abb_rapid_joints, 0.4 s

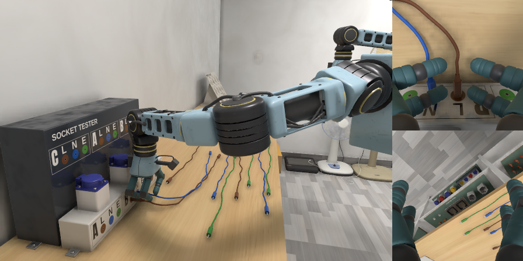R joints 146 68 -121 128 118 -96 -35, 346 -248 268, 0 0 -100, 0 100 0, 112, tips 19 -66 131, 19 66 131, -19 66 131, -19 -66 131. L joints 25 78 -30 81 80 -82 -55, 424 550 32, 1 1 -100, -62 78 0, 22, tips 19 20 109, 19 -18 109, -19 -19 108, -19 19 108. Torso joints 661. Base. Camera -223 856 416, 78 -57 -26, -59 -81 0
T_ROB_R: MoveAbsJ [145.7,68.5,-120.8,127.5,118.0,-96.5,-34.8], vmax, fine, tool0;
T_ROB_R: g_MoveTo 111.7;
T_ROB_R: Set_thumb [18.6,-65.9,131.1];
T_ROB_R: Set_index [18.6,65.7,131.2];
T_ROB_R: Set_middle [-18.6,65.7,131.2];
T_ROB_R: Set_ring [-18.6,-65.7,131.2];
T_ROB_L: MoveAbsJ [24.5,78.4,-30.5,80.7,80.0,-82.5,-54.8], vmax, fine, tool0;
T_ROB_L: g_MoveTo 22.2;
T_ROB_L: Set_thumb [18.6,20.1,108.9];
T_ROB_L: Set_index [18.6,-18.3,108.7];
T_ROB_L: Set_middle [-18.6,-19.1,108.3];
T_ROB_L: Set_ring [-18.6,19.0,108.3];
Set_torso [660.6];
Set_base [0.0,0.0,0.0];

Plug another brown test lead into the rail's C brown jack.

T_ROB_R: MoveAbsJ [145.6,68.3,-120.8,127.3,118.0,-96.4,-34.9], vmax, fine, tool0;
T_ROB_L: MoveAbsJ [31.3,72.7,-29.5,88.8,75.5,-92.8,-43.8], vmax, fine, tool0;
T_ROB_L: g_MoveTo 30.4;
T_ROB_L: Set_thumb [18.6,23.1,108.9];
T_ROB_L: Set_index [18.6,-23.6,109.4];
T_ROB_L: Set_middle [-18.6,-23.1,109.3];
T_ROB_L: Set_ring [-18.6,23.0,109.3];
Set_base [-0.2,-0.1,0.0];
